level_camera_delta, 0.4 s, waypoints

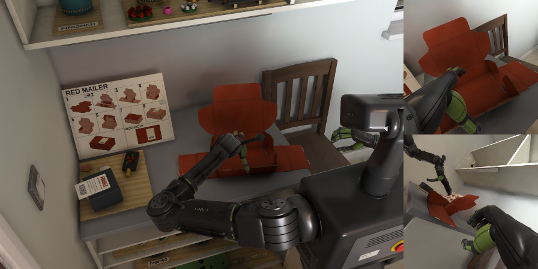R 529 966 1005, -77 60 23, -58 -80 16, 38, tips 15 20 124, 21 73 125, 4 74 126, -13 74 122, -27 76 109. L 135 909 899, 33 94 10, 5 8 -100, 96, tips 15 36 107, 21 -130 107, 4 -130 108, -13 -131 104, -31 -125 83. Base. Camera 1794, -2 66 75, 100 3 0

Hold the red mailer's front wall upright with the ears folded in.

R527510519501506503499t500500500i499500500m500500500r500500500 L485492518508546514500t500500499i500500500m500500501r500500500l500500500 B500500500
